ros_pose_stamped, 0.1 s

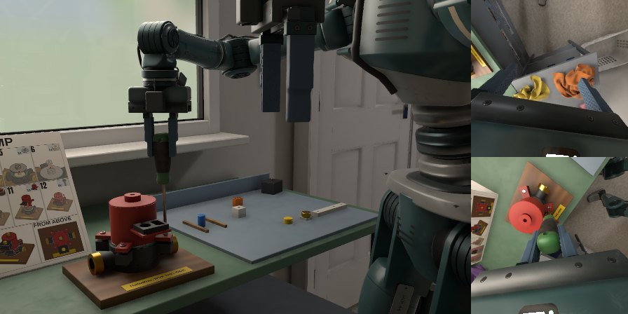R 480 -156 253, 0 0 -100, -98 22 0, 31. L 345 282 365, 0 0 -100, 0 100 0, 110. Base. Camera 451 739 393, -12 -98 -17, -99 13 0
right_pose: {position: {x: 0.4799, y: -0.1560, z: 0.2530}, orientation: {x: 0.626, y: -0.780, z: 0.000, w: 0.001}}
right_gripper: {position: 0.0309}
left_pose: {position: {x: 0.3452, y: 0.2824, z: 0.3648}, orientation: {x: 0.000, y: 1.000, z: 0.000, w: 0.000}}
left_gripper: {position: 0.1100}
base: {forward: 0.0000, left: 0.0000, turn_left: 0.000}

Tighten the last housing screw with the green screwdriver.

right_pose: {position: {x: 0.4830, y: -0.1576, z: 0.2520}, orientation: {x: 0.399, y: -0.917, z: 0.004, w: 0.002}}
right_gripper: {position: 0.0219}
left_pose: {position: {x: 0.3452, y: 0.2823, z: 0.3648}, orientation: {x: 0.000, y: 1.000, z: 0.000, w: 0.000}}
base: {forward: -0.0003, left: 0.0001, turn_left: 0.000}
